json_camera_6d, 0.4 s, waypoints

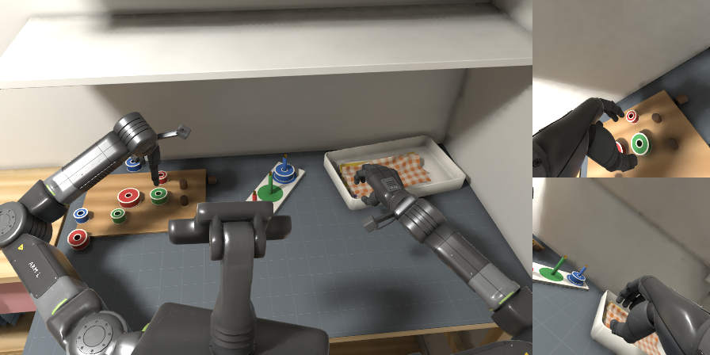R 240 30 1090, -20 20 96, -24 -96 15, 30, tips 15 24 124, 21 69 125, 4 69 125, -13 70 122, -28 72 109. L -289 -19 1139, 0 75 67, 24 65 -72, 69, tips 15 -5 124, 24 -89 126, 6 -89 125, -10 -40 66, -21 -39 60. Base. Camera 855, 1 -74 -67
{"right": {"position": [0.240, 0.030, 1.090], "rotation": [-0.951, 0.198, -0.236, -0.237, -0.960, 0.149], "gripper": 0.030, "thumb": [0.015, 0.024, 0.124], "index": [0.021, 0.069, 0.125], "middle": [0.004, 0.069, 0.125], "ring": [-0.013, 0.070, 0.122], "little": [-0.028, 0.072, 0.109]}, "left": {"position": [-0.289, -0.019, 1.139], "rotation": [0.971, -0.156, 0.181, 0.239, 0.648, -0.723], "gripper": 0.069, "thumb": [0.015, -0.005, 0.124], "index": [0.024, -0.089, 0.126], "middle": [0.006, -0.089, 0.125], "ring": [-0.010, -0.040, 0.066], "little": [-0.021, -0.039, 0.060]}, "base": [0.000, 0.000, 0.000]}

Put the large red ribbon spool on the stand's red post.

{"right": {"position": [0.240, 0.030, 1.090], "rotation": [-0.951, 0.199, -0.235, -0.238, -0.960, 0.150], "gripper": 0.030, "thumb": [0.015, 0.024, 0.124], "index": [0.021, 0.070, 0.125], "middle": [0.004, 0.070, 0.125], "ring": [-0.013, 0.070, 0.122], "little": [-0.028, 0.072, 0.109]}, "left": {"position": [-0.372, 0.024, 1.157], "rotation": [0.953, -0.200, 0.227, 0.303, 0.635, -0.711], "gripper": 0.069, "thumb": [0.015, -0.005, 0.124], "index": [0.024, -0.089, 0.126], "middle": [0.006, -0.089, 0.125], "ring": [-0.010, -0.040, 0.065], "little": [-0.021, -0.039, 0.059]}, "base": [0.000, 0.000, 0.000]}
